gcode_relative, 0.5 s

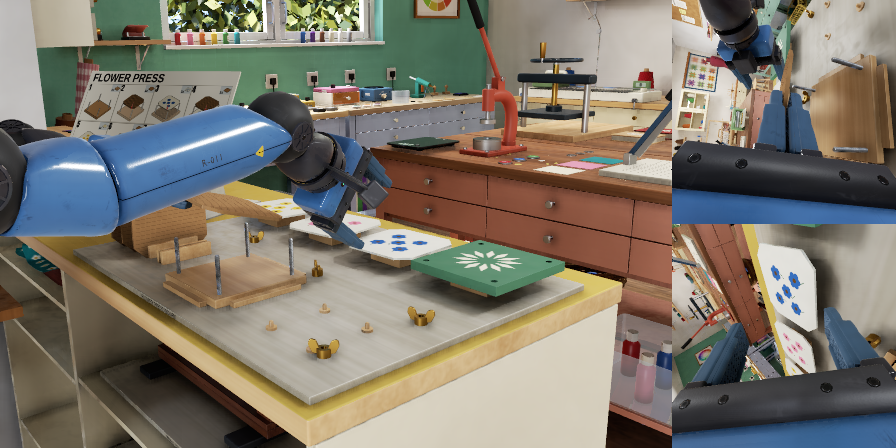R 657 -94 950, 77 26 -58, -59 -4 -81, 80. L 450 17 984, 67 -70 -25, -27 9 -96, 7. Base. Camera 78 -758 1163, 60 76 -25, 78 -63 -2

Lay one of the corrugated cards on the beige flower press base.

T2 G91 G1 X-0.2 Y-3.2 Z-12.0 A-3.8 B1.2 C0.9 S0.1
